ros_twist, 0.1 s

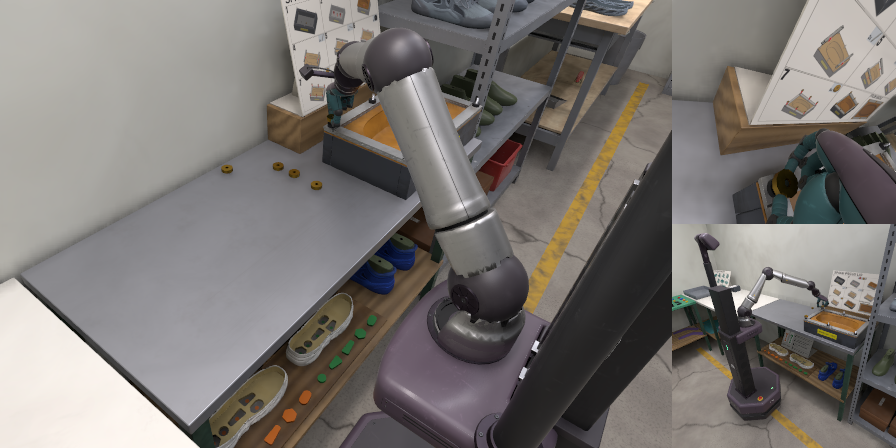R 614 -374 942, 0 1 -100, 71 -70 0, 14, tips 17 27 107, 17 66 108, 7 45 65, -10 42 58, -22 41 52. Base. Camera -1 533 1509, 41 -65 -64, -81 -58 7

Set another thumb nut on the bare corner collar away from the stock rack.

twist: {linear: {x: 0.019, y: 0.033, z: 0.041}, angular: {x: 0.01, y: -0.04, z: -0.04}}
gripper: {position: 0.016}
thumb: {thumb_x: 0.000, thumb_y: -0.012, thumb_z: 0.002}
index: {index_x: -0.001, index_y: 0.015, index_z: 0.002}
middle: {middle_x: 0.000, middle_y: 0.000, middle_z: 0.000}
ring: {ring_x: 0.000, ring_y: 0.000, ring_z: 0.000}
little: {little_x: 0.000, little_y: 0.000, little_z: 0.000}
cmd_vel: {linear: {x: 0.000, y: 0.000}, angular: {z: 0.00}}
